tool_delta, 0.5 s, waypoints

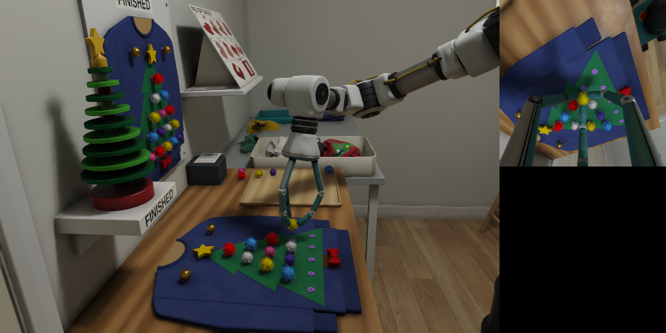R 77 394 750, -16 97 -20, 35 -13 -93, 21, tips 0 -16 199, 15 8 199, -15 9 200. Base. Camera 1281, -2 32 95, 100 6 0

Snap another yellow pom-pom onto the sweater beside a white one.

R506497526500500500485t500508498i488494496m510494496 B500500500
